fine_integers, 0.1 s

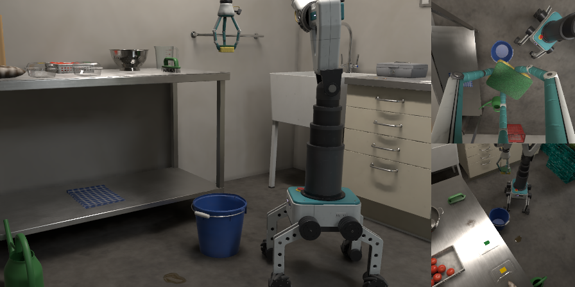R 443 -259 1041, 0 0 -100, -13 99 0, 56, tips 0 -29 200, 32 19 200, -32 19 200. Base. Camera 465 1953 1050, 1 -98 -21, -100 -1 1
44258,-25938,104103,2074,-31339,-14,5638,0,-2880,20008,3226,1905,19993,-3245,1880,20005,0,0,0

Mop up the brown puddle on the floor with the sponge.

44254,-26055,104085,2073,-31338,-38,4125,0,-2540,19947,2790,1597,19925,-2805,1578,19915,256,1218,-101
